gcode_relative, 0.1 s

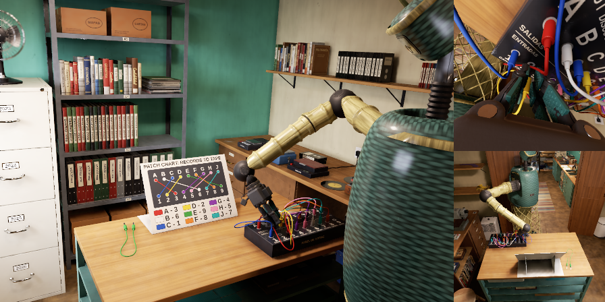R 548 -354 932, -65 -3 -76, 6 -100 -1, 13. Camera 12 920 1575, 50 -82 -26, -84 -53 5

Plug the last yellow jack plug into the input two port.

G91 G1 X-0.2 Y0.1 Z-1.7 A0.0 B0.0 C0.0 S0.0
